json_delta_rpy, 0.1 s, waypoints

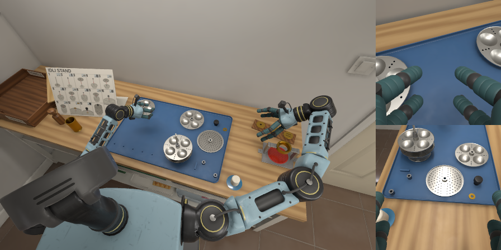R 473 -470 256, 13 75 -65, 98 -17 0, 112, tips 19 -66 131, 19 66 131, -19 66 131, -19 -66 131. L 655 90 129, 63 -46 -63, -58 -81 1, 34, tips 19 25 131, 19 -25 131, -19 -25 131, -19 25 131. Base. Camera -13 -201 892, 60 6 -80, 6 -100 -4

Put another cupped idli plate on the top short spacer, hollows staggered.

{"right": {"position": {"x": -0.2, "y": 0.1, "z": 0.2}, "rotation": {"roll": 0.0, "pitch": 0.0, "yaw": 0.2}, "index": {"index_x": 0.0, "index_y": -0.1, "index_z": 0.0}, "middle": {"middle_x": 0.0, "middle_y": -0.1, "middle_z": 0.0}}, "left": {"position": {"x": 96.5, "y": 65.5, "z": -40.0}, "rotation": {"roll": -0.4, "pitch": -1.3, "yaw": 23.6}, "grip": 0.31, "thumb": {"thumb_x": 0.0, "thumb_y": 0.5, "thumb_z": 0.0}, "index": {"index_x": 0.0, "index_y": 0.0, "index_z": -0.1}, "middle": {"middle_x": 0.0, "middle_y": 0.6, "middle_z": -0.3}, "ring": {"ring_x": 0.0, "ring_y": -0.5, "ring_z": -0.3}}, "base": {"forward": 0.0, "left": 0.5, "turn_left": 0.0}}
